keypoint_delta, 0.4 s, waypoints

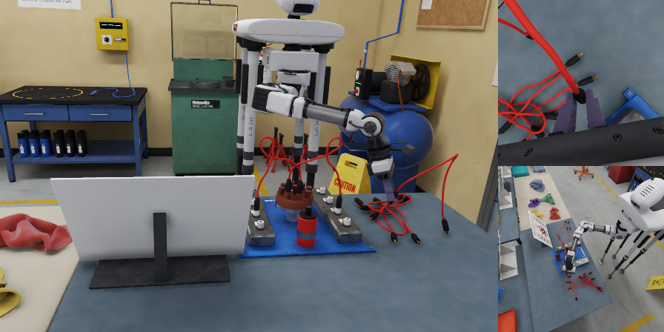R 445 469 1101, 34 93 -15, -40 0 -92, 15. Base. Camera 605, 1 33 94, 100 -4 0

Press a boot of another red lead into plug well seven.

R493491515481493434477493475 B500500500
